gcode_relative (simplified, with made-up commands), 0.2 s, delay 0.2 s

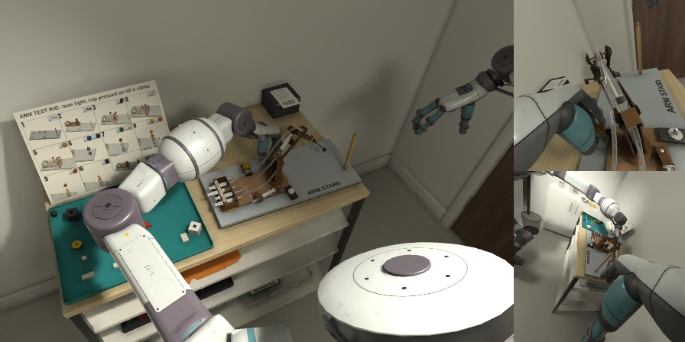R 804 -449 223, 0 1 -100, 9 100 1, 119, tips 21 -14 152, 30 130 154, 6 130 155. L 868 71 62, -13 -14 -98, -73 68 0, 17, tips 24 -38 153, 33 -74 153, 9 -75 152. Base. Camera -36 240 1015, 66 -9 -75, -10 -99 4

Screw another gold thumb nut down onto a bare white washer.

T2 G91 G1 X0.3 Y-0.5 Z0.4 A0.0 B-0.1 C-17.2 S1.6
T2 M100 (thumb) -0.1 8.0 2.2
T2 M100 (index) 0.2 -3.2 0.4
T2 M100 (middle) 0.8 -2.6 0.4
